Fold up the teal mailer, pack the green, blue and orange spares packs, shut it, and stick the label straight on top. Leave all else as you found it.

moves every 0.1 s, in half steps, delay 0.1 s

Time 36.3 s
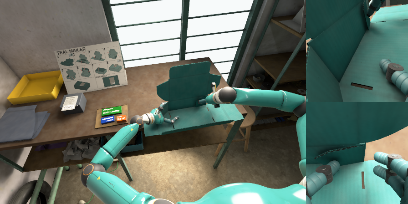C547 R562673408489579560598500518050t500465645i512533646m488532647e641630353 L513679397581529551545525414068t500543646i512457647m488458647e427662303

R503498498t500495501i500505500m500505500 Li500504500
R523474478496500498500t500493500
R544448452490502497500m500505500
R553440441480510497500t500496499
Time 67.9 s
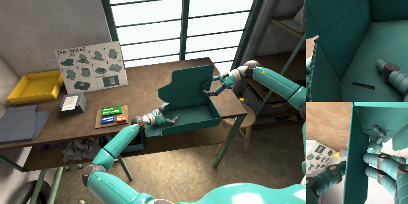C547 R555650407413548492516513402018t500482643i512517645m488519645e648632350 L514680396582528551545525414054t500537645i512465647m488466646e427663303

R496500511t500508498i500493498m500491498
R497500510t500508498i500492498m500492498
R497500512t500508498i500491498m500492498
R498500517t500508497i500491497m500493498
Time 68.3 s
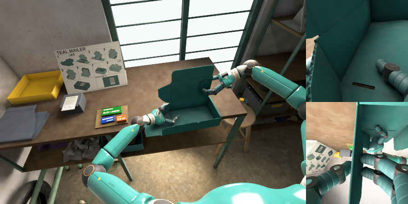C547 R555650408413548492516513402006t500489642i512512644m488512644e647632351 L514680396582528551545525414054t500537645i512465647m488466646e427663303

Rt500509497i500490497m500492498
Rt500510496i500488495m500491497
R500502500t500511496i500487495m500491497
R501502494t500509496i500490496m500493497
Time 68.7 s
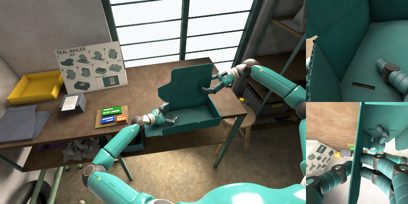C547 R554650410413548492516513402004t500489643i512511645m488510644e645632352 L514680396581528551545525414054t500537645i512465647m488466646e428663303

R502504493t500503499i500497499m500498499
R504504495t500500499i500501500m500501500
R508504497t500499500i500503500m500502500
R512504499t500501499i500501500m500499500
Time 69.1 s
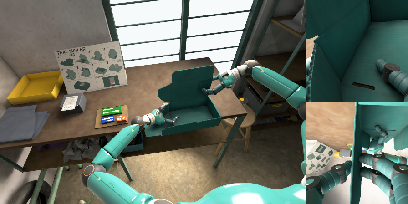C547 R555650408413548493515513402006t500488643i512511645m488511645e647632351 L514680396581528551545525414054t500537645i512465647m488466646e428663303

R518504501t500501499i500502500m500500499e514494492
R524504502t500499499i500504500m500502499e517496490
R530504503t500491500i500510501m500510500e519496488
R534504505t500493500i500506501m500508500
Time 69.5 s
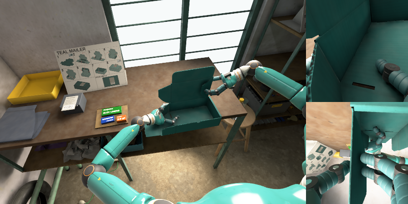C547 R559650407413548493515513402015t500483644i512515645m488515645e651632349 L514680396582527551545525414054t500536645i512465647m488466646e427663303

R536504505t500486501i500511502m500514501
R535506504t500487501i500508501m500513501
R524504505t500492501m500509501
Rt500499500i500504500m500501500
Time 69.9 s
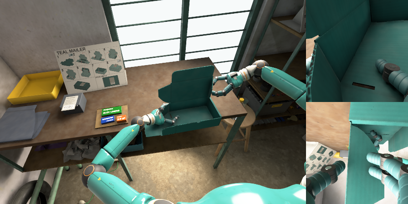C547 R566650407413548493515513402038t500471645i512524646m488528646e654632347 L514680396581527551545525414054t500536645i512465647m488466646e427663303

Rt500503500m500497500
hold
hold
Rm500498500
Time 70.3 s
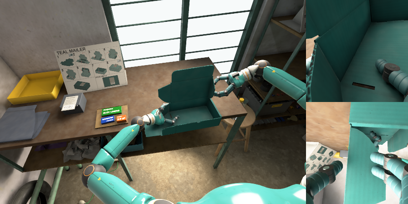C547 R568650407413548493516513402041t500471645i512528646m488529646e654632347 L514680396581527551545525414054t500536645i512465647m488466646e427663303

R518502504t500495500i500505500m500504500
R554504505m500505500
R568504501510494497500t500491500i500509500m500509500
R552502493528480491500i500507500
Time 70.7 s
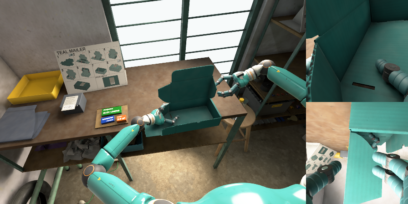C547 R577650407413549493517516403050t500466645i512533646m488533646e658632344 L514680396581527551545525414054t500536645i512465647m488466646e427663303

R528500484541468485500
R510498477547466483500
R504500475548466484500
R503500473548466484500
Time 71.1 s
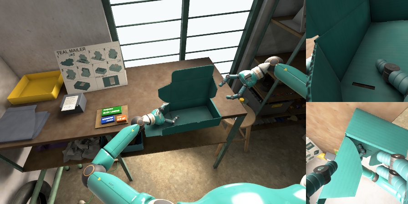C547 R581650402420560491539540417059t500462645i512537646m488537646e660630342 L514680396582527551545525414054t500536645i512465647m488466646e427663303

R503498473545466484500
R501498472545466484500
R503500473548464484500
R503500473548464484500
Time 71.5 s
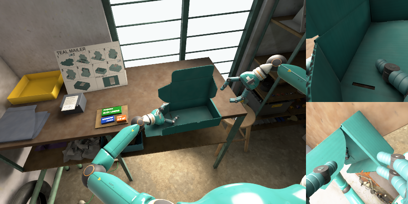C547 R582649396430572496563559449059t500462645i512538646m488537646e663627339 L514680396582527551545525414054t500536645i512465647m488466646e427663303

R503500473545466484500e519482478
R501500472546466485500
R501500472546466485500
R501502472548466484500
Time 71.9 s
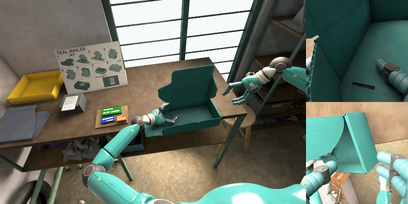C547 R583649389439579506579561491059t500462645i512538646m488537646e668624334 L514680396582527551545525414054t500536645i512465647m488466646e427663303

R495502474547468483500
R479504476543472481500
R454508479539480471500
R430514483533494458500
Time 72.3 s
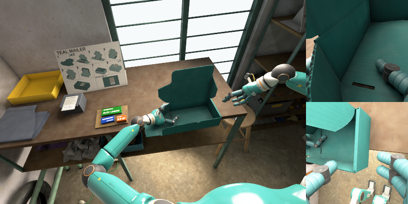C547 R581649383448583522585545529059t500462645i512538646m488537646e671622330 L514680396581527551545525414053t500536645i512465647m488466646e427663303

R410516490530506450500e395466580
R401520494530510450500
R406530505528508457500
R420546522520506470500
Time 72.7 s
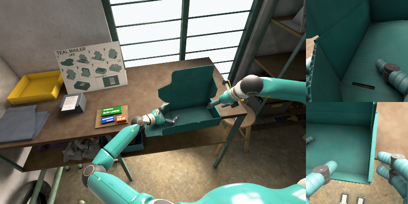C547 R562653381481588543594505532059t500462645i512538646m488537646e651616345 L514680396581527551545525414054t500536645i512465647m488466646e427663303

R440562540511504484500
R457578552
R470590560
R480598560498498501500e481548514
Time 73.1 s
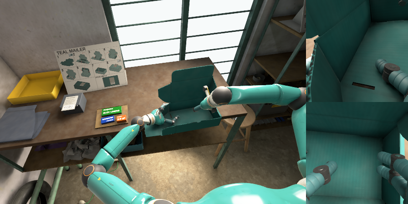C547 R549670391492586550595492530059t500462645i512538646m488537646e629622356 L514680396581527551545525414054t500536645i512465647m488466646e427663303

R491584544
R497558522
R499538508
R501538504t500499501
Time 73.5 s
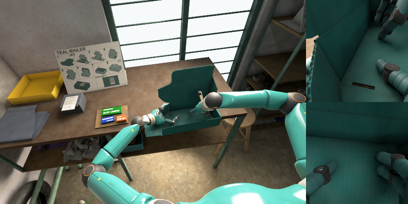C547 R548681397491586550595492530059t500462645i512538646m488539646e627628357 L514680396581528551545525414053t500536645i512465647m488466646e427663303

R502542503
R504542505t500497501m500499502
Rm500498502
Rt500496501
Rt500495502m500497503
hold
Rt500494502m500497503
R504544505 L494530505t500507501i500501499m500499500
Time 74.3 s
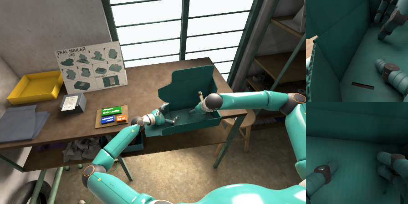C547 R548681396491585551595492530058t500463645i512538646m488539646e627628357 L514680396581527551545525415053t500536645i512464647m488466646e428663303

Rm500497502 L494516505t500508501i500497500m500495500
Rt500494501m500497502 L493504508t500509501i500493500m500491500
Rt500493501 L494492509t500509501i500492500m500490500
L471480504t500509500i500492499
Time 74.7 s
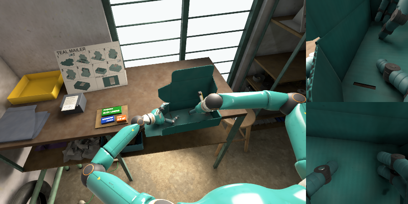C547 R548681396491585551595492530059t500463645i512538646m488539646e628628357 L514679396580530551545526415061t500539645i512461647m488461647e427662303

Rt500492501m500496502 L430472500t500506500
L404472492t500498500i500502500m500502500
L402468486e479504451
Rt500492501 L415468483494494499500t500491500i500509500m500508500e480498453
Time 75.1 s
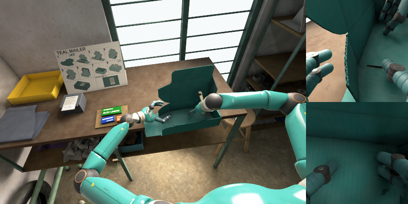C547 R548681396491585551595492530059t500462645i512538646m488538646e628628357 L499673394580530552545528415071t500545646i512456646m488457646e423659297

L434476485486484498500t500497500i500502500m500503500
Rt500491501 L453484487476472498500t500488498i500509499m500510499
L472492493466462498500t500495500i500505500m500505500
L484498495463456497500m500505500
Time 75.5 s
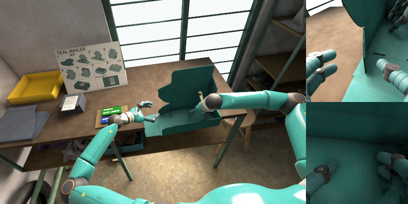C547 R548681396491585551595492530059t500462645i512538646m488538646e628628357 L485668390571537559558516420055t500536645i512463646m488464646e418652287

L486502495466456498500t500494500i500505500m500505500
Rt500491501 L488502494465458496500t500500501i500501500m500501500
L489502496465460496500
L488502497463458497500t500503500
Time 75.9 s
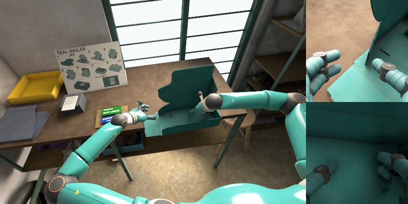C547 R548681397491585551595492530059t500462645i512538646m488538646e628628357 L482667388552553567581497441047t500532646i512468646m488468646e417634284

Rt500490501 L486502498462454496500
L486502501460452497500
L487504502460454497500e514498542
L486504505462454496500e519496548
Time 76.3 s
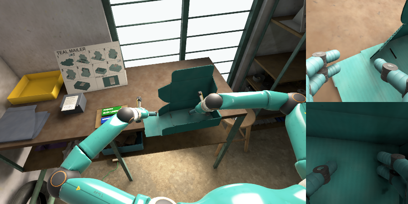C547 R548681397491585551595492530059t500461645i512538646m488538646e628628357 L479668387528573562596482479050t500535645i512467646m488467646e419631290

L483510520465462496500e522504556
L481516542471472494500e525516561
Rm500498502 L485524564480486493500
L498528574490498493500
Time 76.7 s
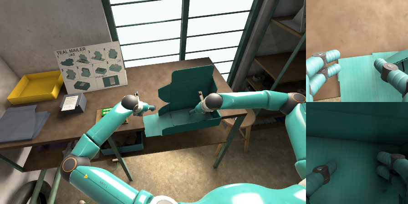C547 R548681397491585551595492530059t500461645i512538646m488537646e628628357 L475669392518584551597477503050t500535645i512467646m488467646e423632299

L527524570496502495500
L549520556499502498500
Rm500499502 L537514533
L512506513
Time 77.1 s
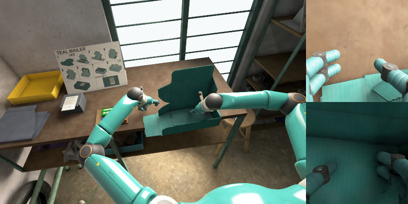C547 R548681397491586551595492530059t500461645i512538646m488537646e628628357 L483674405521585548597474503050t500535645i512467646m488467646e432638314

Rt500491502
hold
hold
Rm500499502
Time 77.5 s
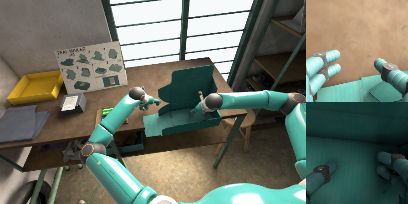C547 R548681396491585551595492530059t500462646i512538646m488538647e628628357 L483674405521585548597474503050t500535645i512467646m488467646e432638314

L498506507
L497508510
L497510510
Rt500490500
hold
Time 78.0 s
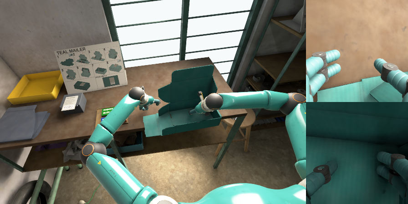C547 R548681396491585551595492530059t500462646i512538646m488538647e628628357 L483674405521585548597474503050t500535645i512467646m488467646e432638314

L498504504
hold
Rt500491501m500500502 L510504493
L526504478
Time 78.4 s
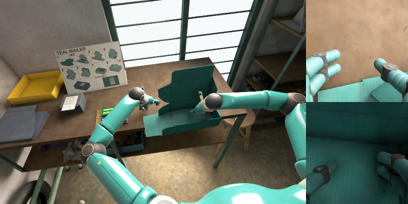C547 R548681397491585551595492530059t500461645i512538646m488538647e627628357 L482674405521585548597474503050t500535645i512467646m488467646e432638314

L527502463498498501500
L521500452
L526500451499498506500
L536502458500496510500
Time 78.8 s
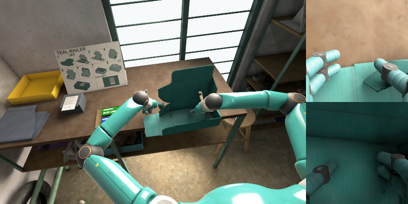C547 R548681397491586551595492530059t500461645i512538646m488538647e627628357 L488674397520585548597475504050t500535645i512467646m488467646e429637311

Rt500491501m500500502 L550502470501494514500
L560500483503492518500
L560500497506490518500
L556500511507490520500e557492560
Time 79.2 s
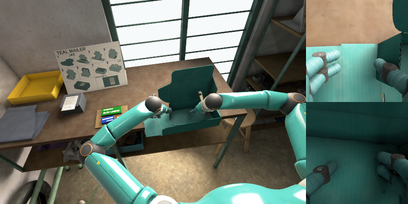C547 R548681397491585551595492530059t500462645i512538646m488538647e627628357 L499673389507585552599486509050t500534645i512467646m488467646e435636318

Rt500492501 L548500521508490521500
L540498530509490518500
L529502536510492513500
L517504537509496506500
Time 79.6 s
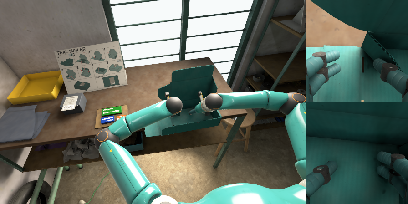C547 R548681397491585551595492530059t500462645i512538646m488538647e627628357 L508672392493582557599498516049t500533645i512467646m488467646e445635327

L509504533507500502500
L505504526503500500500t500501501
L502504519
Lt500503501
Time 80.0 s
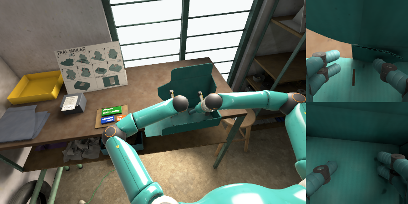C547 R548681397491585551595492530059t500462645i512538646m488538647e627628357 L511672397489579561598500517048t500532645i512467646m488467646e450636331

Rm500501502 L498506511t500504501
Lt500505501
L499504508t500507501m500499500
L490482483496498498500t500512501i500495500m500495500
L478452447490496497500t500509501i500499500m500499500
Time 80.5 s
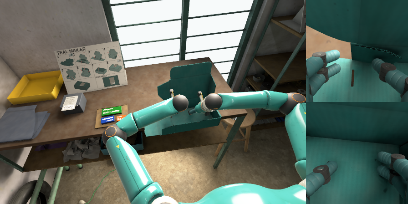C547 R548681397492585551595492529059t500462645i512538646m488538646e627628357 L511672398489579561599500517047t500531645i512467646m488467646e450636331

L468440424479492496500t500514499i500492500m500491500
L466444418470484493500t500519498i500485500m500485500
L460462413463484490500t500520499i500478500m500478500
L452482409460490490500t500512500m500482500e459468455
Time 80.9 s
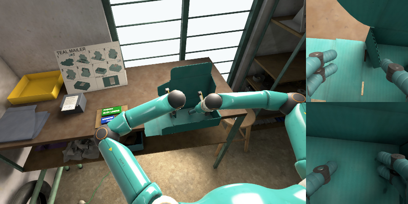C547 R548681397492585551595492529059t500462645i512538646m488538646e627628357 L505660383489586549597499524071t500548645i512460647m488460646e444628326

L444498407459494488500e446466438
L441506407459496488500e444478432
L448524419462496489500t500499500
L456546438467496489500
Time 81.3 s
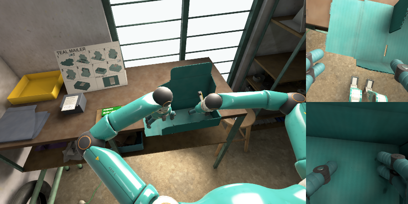C547 R548681397491585551595492530059t500462645i512538646m488538646e627628357 L494658361494597523596499529100t500560645i512443646m488442647e434622314

L471572464478498494500
L486596488
L492582516
L491544542503500500500
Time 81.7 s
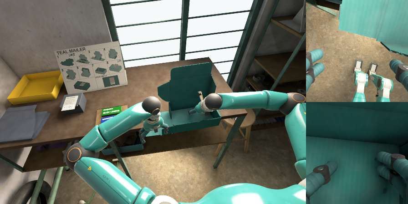C547 R548681397491585551595492530059t500462645i512538646m488538646e627628357 L487675351498600507595500531099t500559645i512442646m488442647e427629306

L493520558503500498500
L498510564504500495500
L509508566501502492500e519506528
L521506564497506490500t500501500
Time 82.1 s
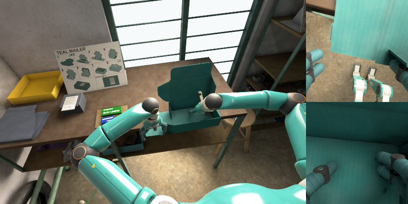C547 R548681397491585551595492529059t500462645i512538646m488538646e627628357 L486679361500600509595497530099t500559645i512442646m488442647e429631310

L533506558493512490500
L543506551492516493500
L550504537492518496500
L554502525489518498500
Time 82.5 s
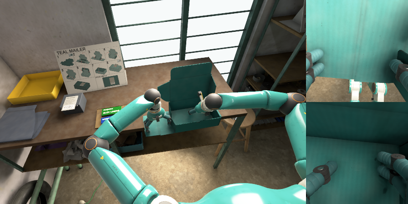C547 R548681397491585551595492530059t500462645i512538646m488538646e627628357 L495679374508600503597492521099t500559645i512442646m488442647e439634322

L552500513485518504500
L551498505485518506500t500501500
L544498495488514507500
L533500488489512508500t500502500e534484522
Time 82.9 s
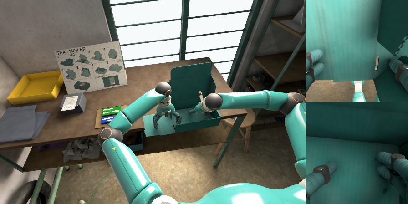C547 R548681397491585551595492530059t500462645i512538646m488538646e627628357 L505679375505600493599495509099t500558645i512442646m488442647e448634329

L524502485492508506500e522478513
L515502486e508484504
L508502491e499492498
Le500498500
